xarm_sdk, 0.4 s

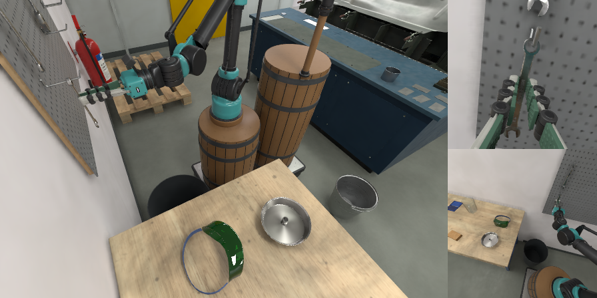R 799 168 293, 100 1 -5, 1 -100 0, 12. Camera 713 804 659, -33 -57 -75, -87 49 2
arm.set_servo_cartesian([799.2, 167.9, 292.8, -174.4, -87.2, -5.1])
arm.set_gripper_position(91)

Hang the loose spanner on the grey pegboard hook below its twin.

arm.set_servo_cartesian([799.2, 167.6, 292.6, -174.9, -87.2, -4.6])
arm.set_gripper_position(260)
